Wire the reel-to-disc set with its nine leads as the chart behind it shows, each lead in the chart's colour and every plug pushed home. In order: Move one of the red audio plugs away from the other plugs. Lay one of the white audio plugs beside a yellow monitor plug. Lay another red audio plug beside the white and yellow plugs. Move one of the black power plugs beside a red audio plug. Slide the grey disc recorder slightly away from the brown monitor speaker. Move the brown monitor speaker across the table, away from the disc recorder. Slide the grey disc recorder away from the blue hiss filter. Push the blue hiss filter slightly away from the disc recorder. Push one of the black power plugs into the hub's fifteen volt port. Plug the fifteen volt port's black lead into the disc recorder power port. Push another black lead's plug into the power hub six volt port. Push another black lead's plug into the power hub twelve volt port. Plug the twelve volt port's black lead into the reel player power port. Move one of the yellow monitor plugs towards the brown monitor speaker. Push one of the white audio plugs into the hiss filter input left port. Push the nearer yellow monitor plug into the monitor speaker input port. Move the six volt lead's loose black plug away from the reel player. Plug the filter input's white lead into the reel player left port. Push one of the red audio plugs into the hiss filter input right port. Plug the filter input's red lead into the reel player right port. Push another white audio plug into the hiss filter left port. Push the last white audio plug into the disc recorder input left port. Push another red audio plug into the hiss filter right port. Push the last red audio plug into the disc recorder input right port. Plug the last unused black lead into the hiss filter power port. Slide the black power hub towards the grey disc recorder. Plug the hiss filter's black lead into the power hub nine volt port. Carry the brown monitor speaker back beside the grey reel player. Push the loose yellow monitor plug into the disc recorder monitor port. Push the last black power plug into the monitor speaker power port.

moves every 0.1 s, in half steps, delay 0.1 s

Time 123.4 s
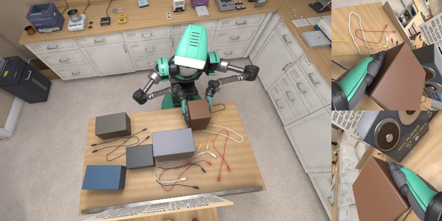C565 R543737352592528472461555427027t548606574i526643598m505653603r482644598l460623585e437752396 L546738352417528452445444562028t549395575i527357598m505347602r482355598l460378586e645727428

Ri501500499m502492508 Li502504503r503502501 B500508499
Ri501500499 Li502504503r503501500 B500509500
Rt502499500i501499498 Li502504502m502507508r503500499 B500510500
Lt501500500r502500498 B500511500
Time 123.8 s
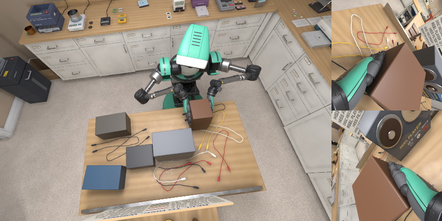C565 R546737352592528472461555426027t548606574i527644597m505653602r482644598l460623585e441752397 L549737352417527452445444562028t549395575i527356597m505347602r482355597l460377585e650727428

Ri501497500m502492508r503487512 Li502503501r502499497 B500511500
Rt503499501i501502497 Li501504502m502507508r502500497 B500510500
Rt503499501i500501499 Lt502501501m502507507r502498496 B500510499
Ri500501500r503488512 Lt503502501i501504503m503507508r501498495 B500509499
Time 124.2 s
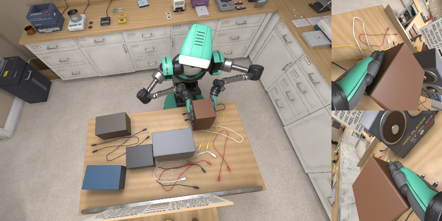C565 R551737353592527472461555426027t548606574i528643595m504653602r482645598l460623585e445753398 L553737353416527452446443562028t548393574i527356594m504345600r483353595l460377584e653727428

Rl502495505 Lt504502501i501504504m503508509r500498495l501502503 B500508500
Rt503499500i499500502m503492508 Lt503502501i501504505r499502503 B500506500
Lt503502502m504508509l501503504 B500505500
Rr504488512 Li500504506m504509509r499503505 B500504500
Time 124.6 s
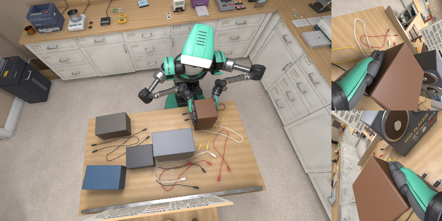C565 R554737353592527473462556426028t548606574i527644596m504653602r482645598l460623585e448753398 L556737353416526453447443563028t548393574i527356594m504344600r483352592l459376583e657727429

Rt504499500m503492508 Lr499502504
Rt504498500r504488512 Lt504502502i500505506m504509509l502503504 B500501500
Rt504498500r504487512 Li500505506m504511511r499503504 B500502500
Rt504498500i500499501 Lt505503502i500505506m504511511 B500505499
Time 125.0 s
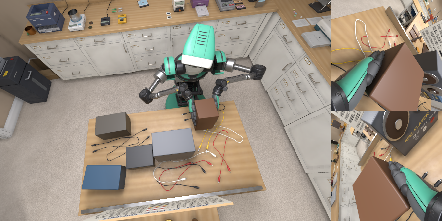C565 R554737353592527473462556426028t548606574i527644596m505653602r482645597l460623585e449753398 L557737353416527452446443563028t548394574i527356595m504345600r482353595l460376584e658727429

Rm502492508 Lt505503502i501505507m504511511l502504504 B500507499
Ri500499501 Lt506504502m504511511r500503504 B500509500
Rt504499501l501495506 Lt507504502m504511511 B500510500
Lt509504502 B500510500
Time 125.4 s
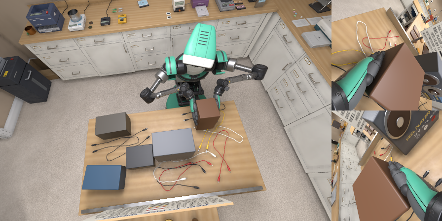C565 R557737353592527472461556426028t548606574i527644596m505653602r483645597l461623585e451753399 L560737354416527452446444563028t548394575i527356597m504346601r482354596l460377585e660727429

Rt502499500 Li500505506 B500509500
Rt502499500l501495505 Lt508504501r499503503 B500507500
Ri500499502l501494506 Li500506506 B500506500
Rl501495505 Lt507504501i500508508
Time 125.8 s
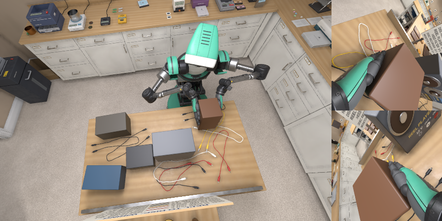C565 R561737354592528472461555426028t548606574i527644596m504653602r482645597l460623585e455753399 L564737354416527452446444562028t551395575i527356597m505347602r482354597l461378585e664727429

Rt503499500l502494506 Ll501502503
Ri500497503 Lt507503501i500505504r500503503 B501501500
Ri500496504 Li500504503l500502503 B502503499
Ri500497503m502492508 Lt505502501i500504504l500502502 B502504500
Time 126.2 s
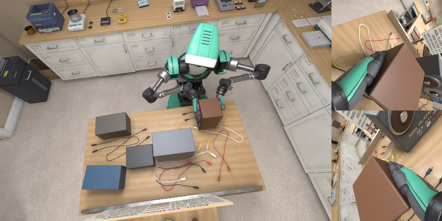C565 R561737354592527472461556427028t548606574i527644597m504653602r482645597l460623585e456753399 L564737354417527452446444563029t551395575i527357597m505347602r482355597l461377586e665727429

Ri501499500 Lt505502500i500505506l500504504 B503506500
Ri500499501 Lr500503504 B503507500
Rr504487512 Lt505502500i501504505l500502502 B504508500
Lt504502501m503510511r500504504 B504508500
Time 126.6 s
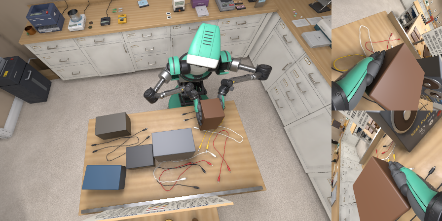C565 R564737353592528472461555427028t548606574i527644596m504653602r482645597l460623585e459753398 L567737353416527452446444563028t551395574i527357597m505347602r482355597l460378586e667727428

Lr500503503 B505509500
Lr500504504 B505509500
Lt503502501i500504504m503512511 B505509500
Lt503501501m503513512 B505509500
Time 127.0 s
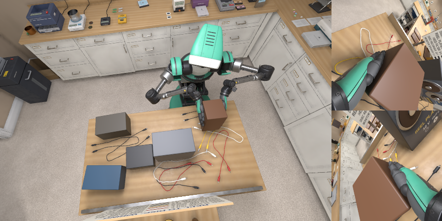C565 R568737351592528472461555427028t548606574i527644596m504653602r482645597l460623585e462753397 L571737351416527452446444563028t550395574i527356597m505346602r482355597l460377585e671727427

Rt502500500 Lm503512511 B504509500
Lt503501500i501505505m503511510 B504509500
Ri501498502 B503508500
Rt504498500i501498502r504486512 Lt503502501r501504505 B503506500
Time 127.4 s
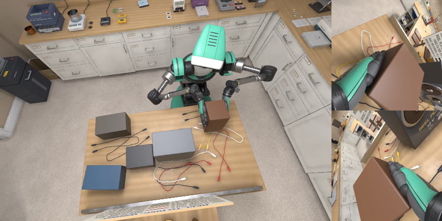C565 R572737350592528472461555426028t550606574i526644596m504653602r482645597l460623585e467753395 L575737350416527452446444563028t549394574i526356596m504347602r482355597l460377585e676727425

Lt502501501l501502502 B503504500
Rt505497501l502494507 Lm504511511 B502503500
Rt504499501r504485513 Li502505505r501505505
Rl502494507 Lt504502501r502504505
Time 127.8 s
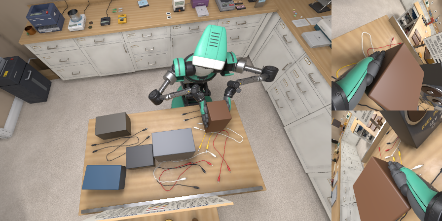C565 R574737349592528472461556427028t550605575i527643597m504653602r483644597l460623585e469753394 L577737349416527452446444563028t549394574i526356596m504346601r482355597l460377585e677727425

Rm502492508r504485514 Lt505502501r502505505 B501502500
Rt503498500l502495505 Lt505503501i502506506l501502503 B502503500
Rt501499500 Lt506503501 B502504500
Rt504498500r504486513 Lt506503501i502506507 B503505500
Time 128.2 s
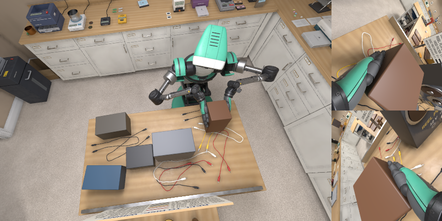C565 R574737349592528472461555427028t551605574i527643597m504653602r482644598l460623586e469753394 L577737349416527452446444563028t550394574i527357596m504346601r482355597l460377585e678727424

Rm502493508r504487513l502495505 B503507500
Lm503511512r501505506l500502502 B504508500
B504509500
Rm502493507r503488512 Lr500506506 B505509500
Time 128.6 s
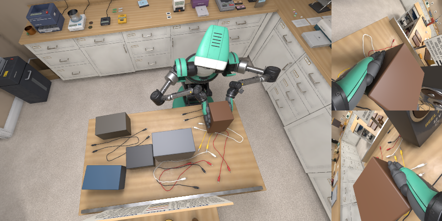C565 R578736348592528472461556427028t551605574i527643597m505653602r483645598l460622585e472753393 L581737348417527452446444563028t551395574i527356597m505346602r483355597l461377585e681727423

Rm501493508r503486512 Lm502513513 B505509500
Rt504498500m501494507 Lt506503500m502514513 B505510500
Ri500499502m501493508 Li500505506l500502502 B504510500
Rt503499500m501493507r503487512l502496505 Lr500506506 B504509500
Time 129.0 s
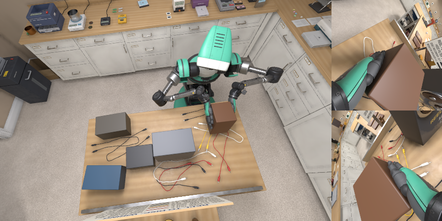C565 R582737346592528472461556427028t551605574i527643597m505653603r483644598l460623585e476752392 L585737346417527452446444562028t550395574i527357597m505347603r483355597l461377585e685727422

Rm501489511 Lt505502500i500505505m502511510r500506507 B504508500
Ri500500501m501493506r503488512l501496505 Lt507502500m502510509 B504507500
Rt501500500i500499501m501494505 Lt505501500 B503506500
Rm502494505l501495505 Lt505502500m502511510l500502502 B503504500
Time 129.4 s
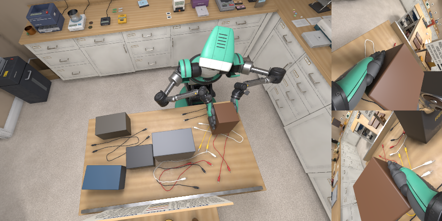C565 R585737345592528472460556427028t551605574i527643597m504653603r483644598l460623586e480752390 L588737345417527452446444562028t551395574i527357597m505347602r482355597l460377585e688727420

Rm502494505r503488511l502495506 Lt501501500r501506506l500502502 B502503500
Rm502494504r503489510l502495505
Ri500500499 Lt502501501
Rm503495503l502496503 Lt502500501m503512511r501507507l500502503 B501502500
